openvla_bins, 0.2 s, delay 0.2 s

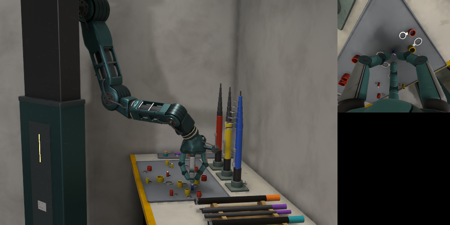R 86 233 1552, -1 99 17, -92 6 -40, 18, tips 0 -18 152, 15 9 152, -15 9 152. Base. Camera 548, 1 -99 -17

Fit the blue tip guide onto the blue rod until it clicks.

128 136 129 128 128 128 17 128 131 128 125 126 129 131 126 128 128 128 128
